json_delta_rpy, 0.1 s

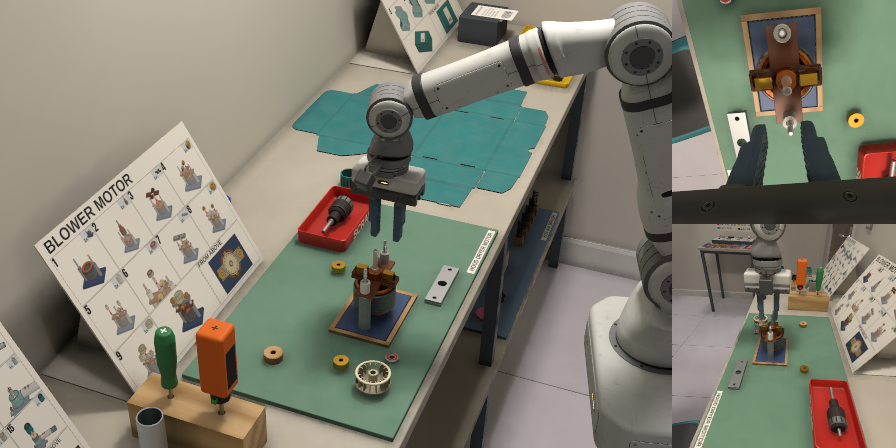R 534 7 165, 0 0 -100, 97 -26 0, 28. Camera 421 1345 1067, 12 -82 -55, -99 -14 0

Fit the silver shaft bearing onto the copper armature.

{"arm": {"position": {"x": -4.1, "y": 21.6, "z": 1.2}, "grip": 0.31}}
